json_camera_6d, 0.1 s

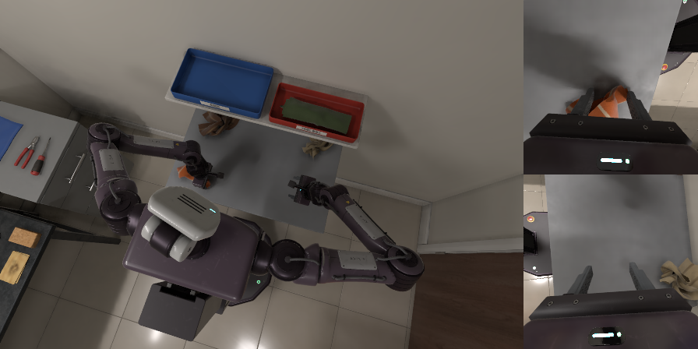R 137 54 1194, -34 -8 94, 28 -96 2, 68. L -255 29 1306, 0 28 96, -29 92 -27, 60. Base. Camera 2041, 0 -28 -96
{"right": {"position": [0.137, 0.054, 1.194], "rotation": [-0.900, -0.264, -0.347, 0.275, -0.961, 0.019], "gripper": 0.068}, "left": {"position": [-0.255, 0.029, 1.306], "rotation": [0.957, 0.276, -0.084, -0.289, 0.918, -0.271], "gripper": 0.060}, "base": [0.000, 0.000, 0.000]}

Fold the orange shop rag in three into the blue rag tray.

{"right": {"position": [0.137, 0.054, 1.194], "rotation": [-0.900, -0.264, -0.347, 0.275, -0.961, 0.018], "gripper": 0.068}, "left": {"position": [-0.255, 0.029, 1.306], "rotation": [0.957, 0.276, -0.085, -0.289, 0.919, -0.270], "gripper": 0.053}, "base": [0.000, 0.000, 0.000]}
